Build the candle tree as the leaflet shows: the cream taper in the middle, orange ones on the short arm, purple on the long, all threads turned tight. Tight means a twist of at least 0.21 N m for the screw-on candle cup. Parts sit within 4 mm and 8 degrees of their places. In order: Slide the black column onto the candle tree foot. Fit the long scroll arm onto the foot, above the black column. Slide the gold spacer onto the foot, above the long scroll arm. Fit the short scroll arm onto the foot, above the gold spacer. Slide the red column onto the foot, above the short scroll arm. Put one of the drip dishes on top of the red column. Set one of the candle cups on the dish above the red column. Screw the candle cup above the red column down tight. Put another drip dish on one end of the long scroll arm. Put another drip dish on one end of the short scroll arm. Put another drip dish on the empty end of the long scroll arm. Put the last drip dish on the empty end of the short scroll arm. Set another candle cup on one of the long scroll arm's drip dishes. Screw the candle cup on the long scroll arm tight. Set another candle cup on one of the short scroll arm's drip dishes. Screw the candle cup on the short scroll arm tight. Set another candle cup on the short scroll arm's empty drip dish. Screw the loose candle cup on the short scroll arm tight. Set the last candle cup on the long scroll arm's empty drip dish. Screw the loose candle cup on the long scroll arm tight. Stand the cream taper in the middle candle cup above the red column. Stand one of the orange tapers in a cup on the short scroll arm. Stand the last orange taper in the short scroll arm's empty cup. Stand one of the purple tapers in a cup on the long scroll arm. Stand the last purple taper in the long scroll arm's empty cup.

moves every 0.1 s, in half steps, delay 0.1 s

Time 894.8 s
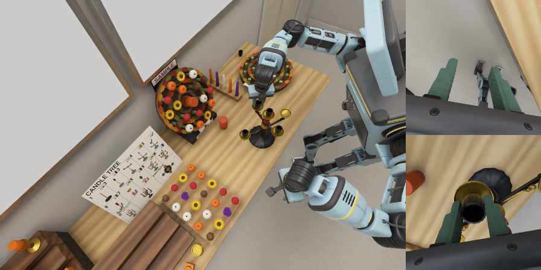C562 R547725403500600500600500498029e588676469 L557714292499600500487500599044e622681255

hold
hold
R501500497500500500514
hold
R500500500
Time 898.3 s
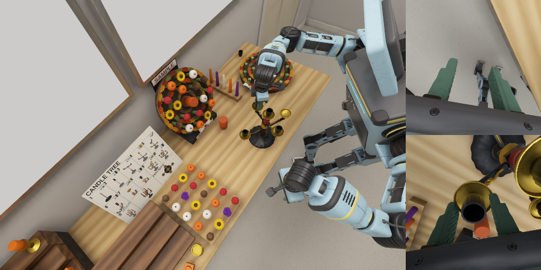C562 R547725403500600500511500401043e586684468 L557714292499600500487500599044e622681255

hold
R500500500500500500460
R500500500500500500460
R500500500500500500460
hold
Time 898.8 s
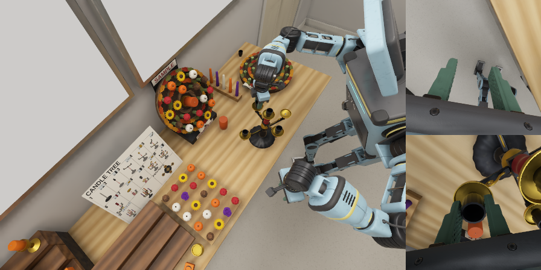C562 R547725403499600500517500401030e586684468 L557714292499600500487500599044e622681255

R500500500500504500500
R500500500500538500500
R500500500500582500500e500494500
R500500500500604500500
R500500500500610500500
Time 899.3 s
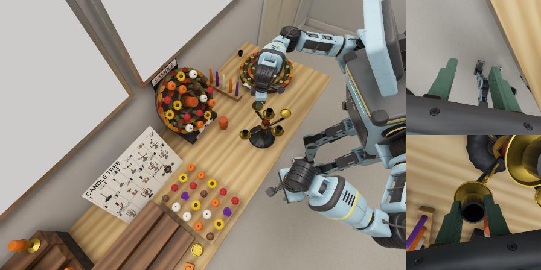C562 R547725403499600500476500403030e586683468 L557714292500600500487500599044e622681255

R500500500500610500500
R501500502500610500500
R501500502500610500500e503488503
R501500502500610500500
R501500502500610500500
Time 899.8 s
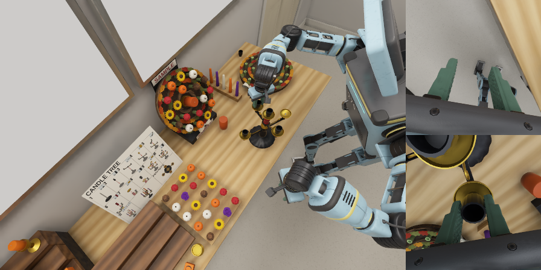C562 R547725403499600500404500472030e587682469 L557714291499600500487500599044e622681255

R501500502500610500500
R501500502500610500500
R501500502500610500500
R501500502500610500500
R501500502500612500500
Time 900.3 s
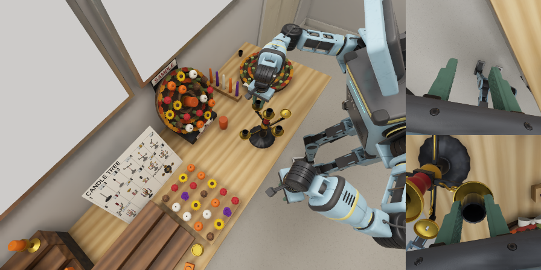C562 R547725403499600500428499569030e587681469 L557714291500600500487500599044e622680255

R501500502500612500500
R501500502500610500500e503488503
R503500501500610500500
R502500499500610500500
R502500499500608500500
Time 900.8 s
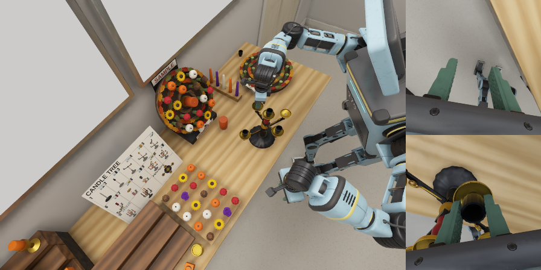C562 R547725403500600500524500597030e587679469 L557714291499600500487500599044e622680255

R502500499500610500500
R502500499500610500500
R502500499500610500500
R500500500500610500500
R500500500500606500500
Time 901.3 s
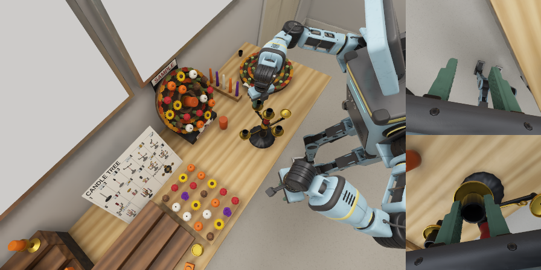C562 R547725403500600500596500527030e587677469 L557714292499600500487500599044e622680255

R500500500500572500500e503488501
R500500500500528500500
R500500500500506500500
hold
R500500500500500500513
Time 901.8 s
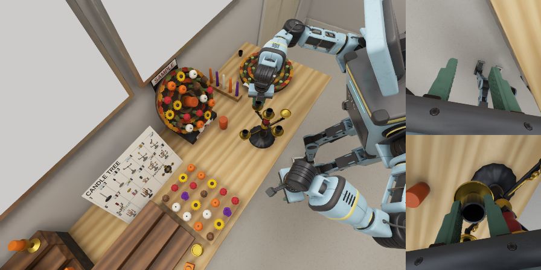C562 R547726403500600500599500485030e588676469 L557714292499600500487500599044e622681255

hold
hold
hold
R500500500500496500500
R500500500500464500500
